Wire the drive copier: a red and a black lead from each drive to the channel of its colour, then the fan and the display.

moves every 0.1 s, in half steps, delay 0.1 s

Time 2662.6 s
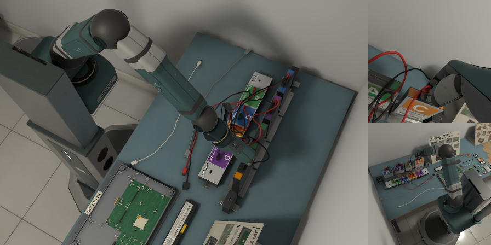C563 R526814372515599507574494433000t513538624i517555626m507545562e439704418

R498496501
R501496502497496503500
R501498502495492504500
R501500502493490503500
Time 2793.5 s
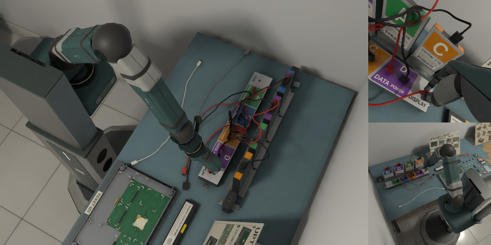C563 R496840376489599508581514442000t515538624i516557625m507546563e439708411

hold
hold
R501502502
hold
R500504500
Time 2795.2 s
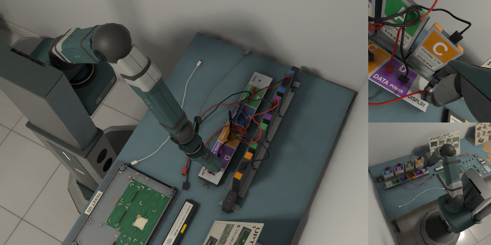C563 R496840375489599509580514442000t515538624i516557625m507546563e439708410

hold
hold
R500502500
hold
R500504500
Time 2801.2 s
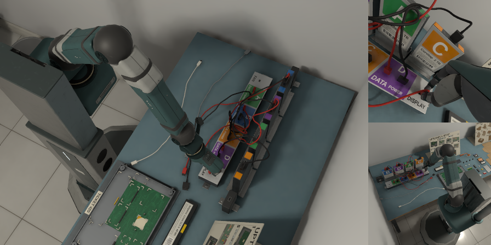C563 R497840374489599508580514442000t515538624i516557625m507546563e440709410

hold
R498500501
R498496501
R497496505
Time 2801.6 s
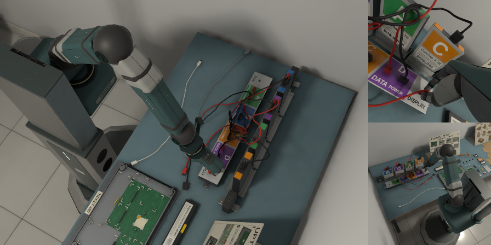C563 R497840375489599509580514442000t515538624i516557625m507546563e440709410

R493496508500498500500
R495498507
R497502503
R500502500
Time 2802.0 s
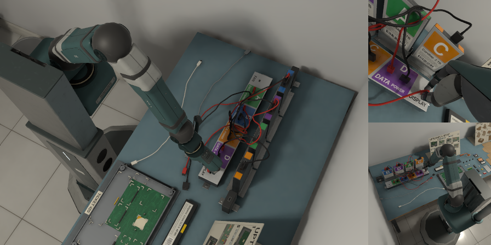C563 R496840376489599508581514443000t515538624i516557625m507546563e439708411

hold
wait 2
R500502500
hold
R501504502
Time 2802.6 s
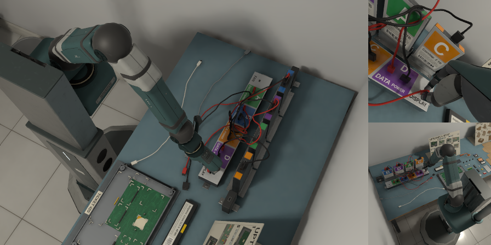C563 R496840376489599508581514443000t515538624i516557625m507546563e439708411

hold
R500504500
hold
hold
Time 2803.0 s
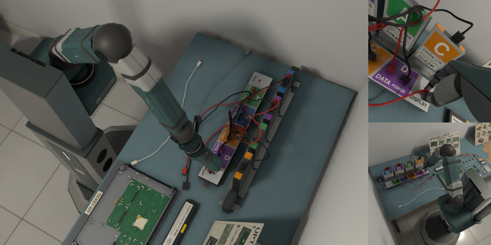C563 R496840376489599508581514443000t515538624i516557625m507546563e440709411

hold
R498500501
R500498500
R502496499
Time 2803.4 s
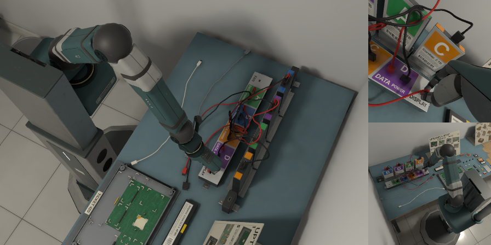C563 R496840376489599508581514443000t515538624i516557625m507546563e439708411

R506496498
R504500499
hold
R500502500
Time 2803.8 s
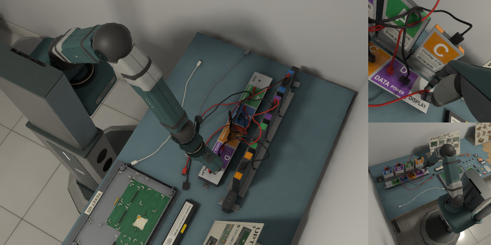C563 R497840376489599508581514443000t515538624i516557625m507546563e440708411

hold
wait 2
R502500499
R502502499
R500504500
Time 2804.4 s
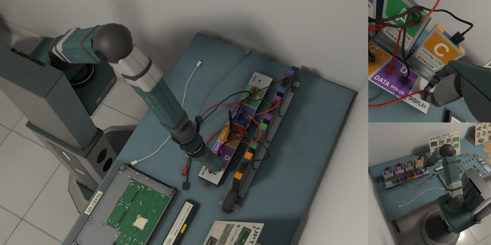C563 R497840375489599508581514443000t515538624i516557625m507546563e440709411

R500506500
hold
hold
hold
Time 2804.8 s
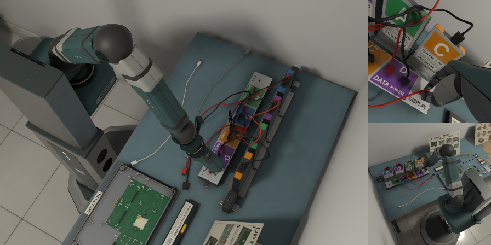C563 R497840375489599508581514443000t515538624i516557625m507546563e440709410

R498500501
R498498501
R494496499
R492496496500502500500
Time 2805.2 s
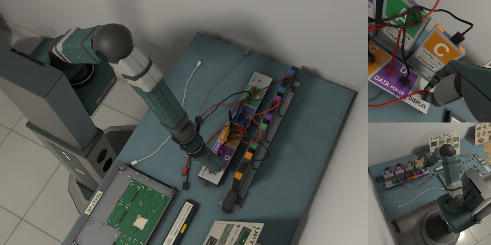C563 R497840375489599508581514443000t515538624i516557625m507546563e440709411

R492500496
hold
R500502500
hold
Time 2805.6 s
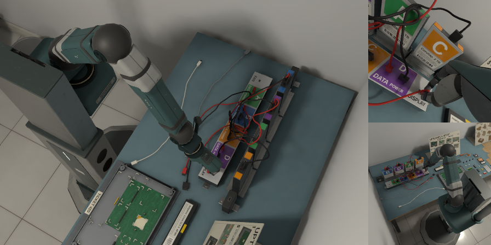C563 R496840375489599509580514442000t515538624i516557625m507546563e439708410

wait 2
R500502500
R500504500
R500506500
hold
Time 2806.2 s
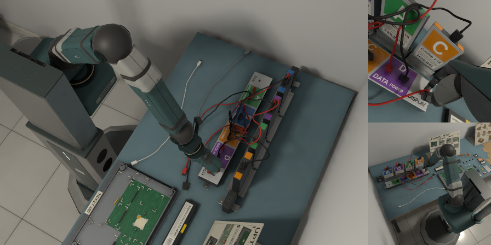C563 R496840375489599508580514442000t515538624i516557625m507546563e439709410

hold
R500500500
R500496500
R504496502
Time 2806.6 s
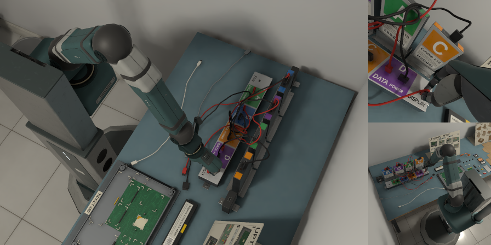C563 R496840375489599509580514442000t515538624i516557625m507546563e439708410

R507498502500498500500
hold
R503502500
hold
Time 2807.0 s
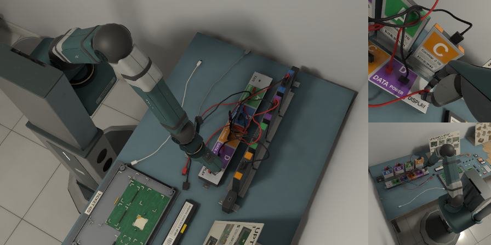C563 R497840375489599508581514443000t515538624i516557625m507546563e440709410

hold
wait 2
R500502500
R500504500
R500504500
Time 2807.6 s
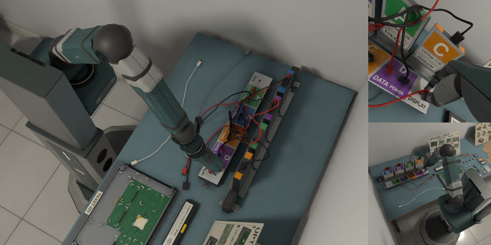C563 R497840375489599508581514443000t515538624i516557625m507546563e440709410

R500504500
hold
hold
hold
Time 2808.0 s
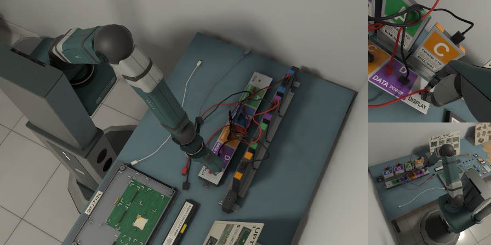C563 R497841375489599508581514443000t515538624i516557625m507546563e440709410

hold
R498506501
hold
hold
hold
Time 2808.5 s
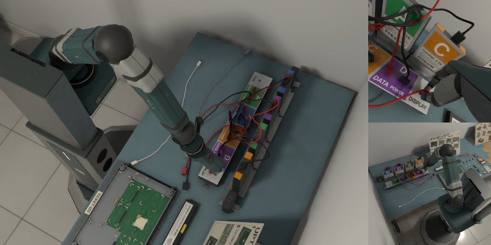C563 R497841375489599508581514443000t515538624i516557625m507546563e440709410

R500504500498496501500
R500504500497490503500
R500504503495490504500
hold
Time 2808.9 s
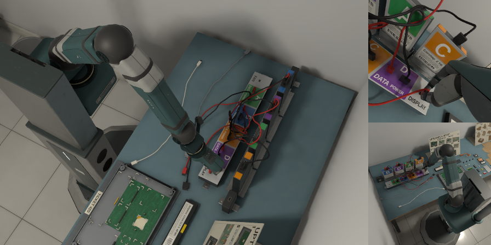C563 R497841375487599505583514447000t515538624i516557625m507546563e440709410

R497504500502504499500
R495504497506512498500
R495502497507518497500
R496504495507516497500
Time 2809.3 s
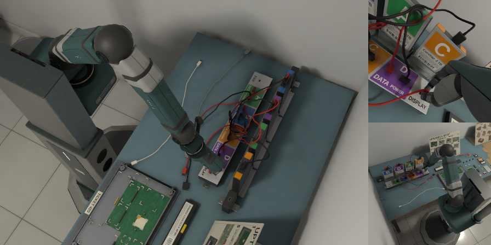C563 R497841375490599509580514441000t515538624i516557625m507546563e440709410

R499504498503506500500
R501504502498494501500
R500504503497492503500
R498504501498494501500
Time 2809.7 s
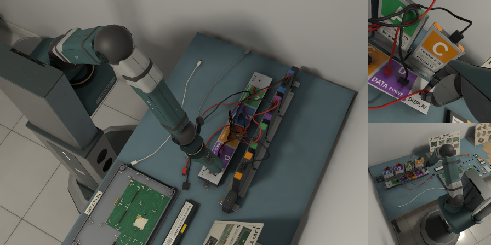C563 R497841375489599509580514442000t515538624i516557625m507546563e440709410

hold
hold
R498500501
R497496500
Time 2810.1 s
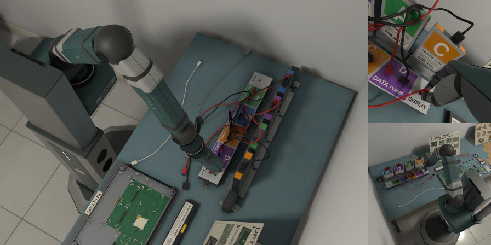C563 R497841375489599509581514442000t515538624i516557625m507546563e440709410

R493494501500500500500
R490496503
hold
R497502500
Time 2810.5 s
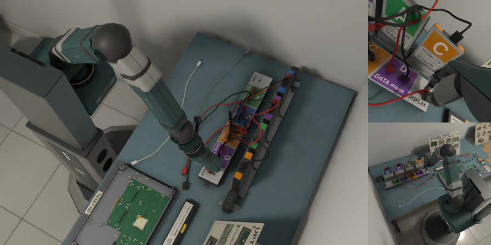C563 R496840375489599508581514442000t515538624i516557625m507546563e439708411

hold
hold
hold
hold
R501502502
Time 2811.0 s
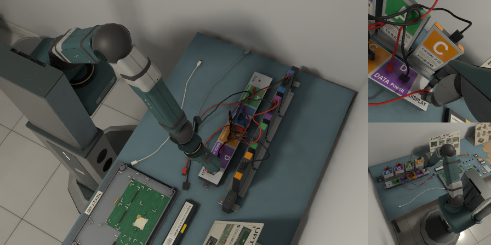C563 R496840375489599508581514442000t515538624i516557625m507546563e439708410

R501504502
R500506500
hold
hold
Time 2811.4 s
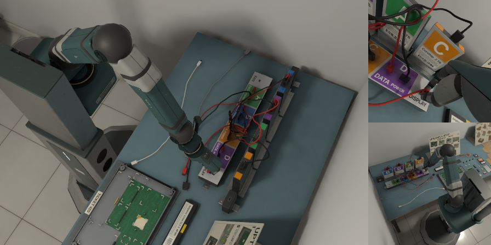C563 R496840375489599508581514442000t515538624i516557625m507546563e439709410

hold
R500502503497494500500
R500500503493488501500
R500498503490486500500
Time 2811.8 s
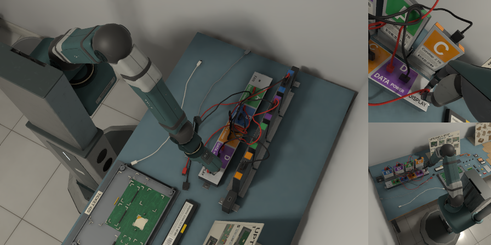C563 R496840375489599506582513444000t515538624i516557625m507546563e439708411

R500496503489486499500
R500494503489486499500
R500494503489486499500
R500494503489486499500
